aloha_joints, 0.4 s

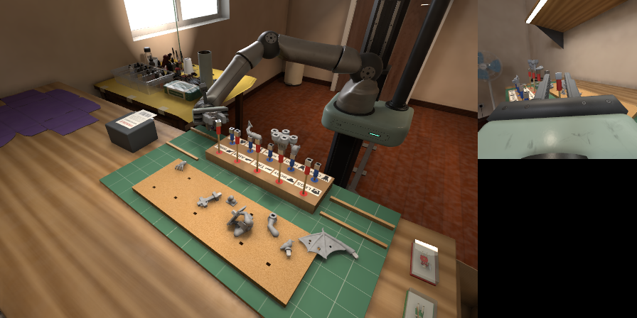R joints 69 75 47 73 62 81 46, 624 -273 137, 58 75 32, 78 -63 5, 29. Torso joints 448. Base. Camera 1122 138 491, -66 -44 -61, -56 83 0
[1.211, 1.317, 0.819, 1.266, 1.077, 1.410, 0.810, 0.26, 0.448, 0.000, 0.000, 0.000]

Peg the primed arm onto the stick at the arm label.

[1.235, 1.190, 0.860, 1.309, 1.124, 1.386, 0.883, 0.26, 0.449, 0.000, 0.000, 0.000]
